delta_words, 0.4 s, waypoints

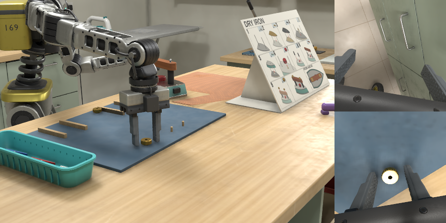R -58 393 1064, 1 100 -3, 88 1 48, 45. L -77 555 1989, 33 91 -25, 32 -36 -88, 110. Base. Camera 1316, 0 29 96, 100 2 0

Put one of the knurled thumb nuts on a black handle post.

R right 0 close 35 L right 0
